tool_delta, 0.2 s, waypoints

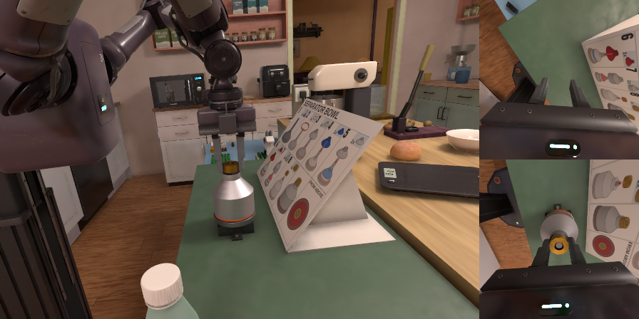R -33 194 542, -1 100 0, 100 1 7, 33. L -56 176 812, 0 100 0, 89 0 -45, 40. Base. Camera 1179, -2 32 95, 100 7 0

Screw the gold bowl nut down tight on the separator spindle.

R500500501499500543490 L500500500500500500500 B500500500
